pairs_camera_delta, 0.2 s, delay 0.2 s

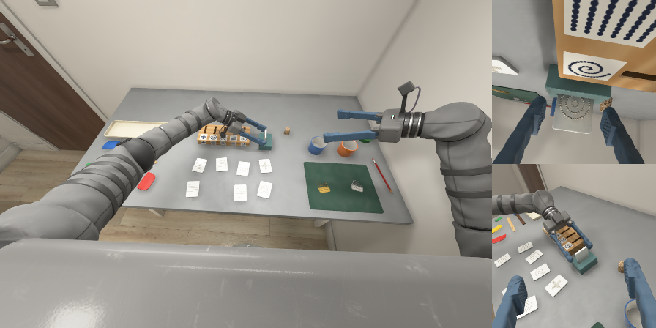R 283 -124 544, -74 -15 65, 57 -65 50, 124. L 76 -132 786, 85 33 41, 7 -84 54, 72. Camera 653, 0 -54 -84

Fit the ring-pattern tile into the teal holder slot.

R: position x=+0 y=+0 z=+0 | L: position x=-16 y=-12 z=-17 grip=+40
